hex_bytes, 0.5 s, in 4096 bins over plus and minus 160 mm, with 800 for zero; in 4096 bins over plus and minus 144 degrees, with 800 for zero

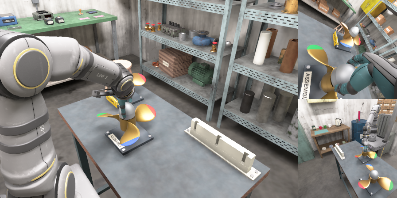R -87 457 647, 0 100 0, 10 0 99, 50, tips 13 9 104, 19 71 105, 4 73 105. Base. Camera 589, 0 53 85, 100 1 0

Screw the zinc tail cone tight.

80880C8028038029878DA800800800800800800800800800800800800
